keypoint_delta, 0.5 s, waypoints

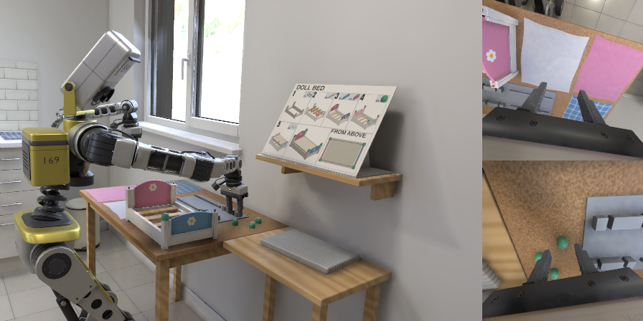R 3 492 1540, 10 99 10, -73 0 68, 45. L -471 306 1746, 7 100 5, -61 0 80, 60. Base. Camera 547, 1 18 98, 100 -6 0

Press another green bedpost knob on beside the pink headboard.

R501506501501500502501500502 L500500500 B500500500
